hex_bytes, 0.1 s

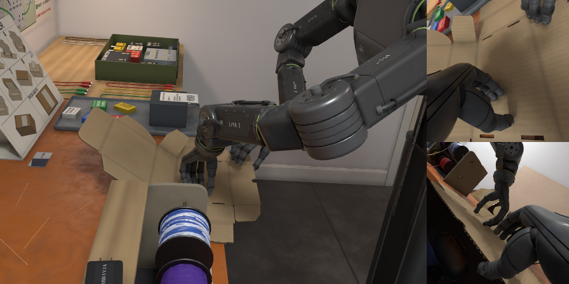R 128 543 1049, -49 77 -42, -58 -64 -50, 47, tips 14 8 104, 17 68 105, 3 67 105, -10 68 102, -23 70 92. L 26 544 930, 10 98 -16, 47 -19 -86, 31, tips 13 -18 105, 17 -61 106, 3 -61 106, -10 -62 102, -23 -63 92. Base. Camera 563, 4 42 91, 100 -9 0

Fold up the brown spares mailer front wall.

7DD8647D086C7F57F99338008008008008008008008008008008008008008008008008008008008008007E58008008008008008007F38057F3800800800800800800800800800
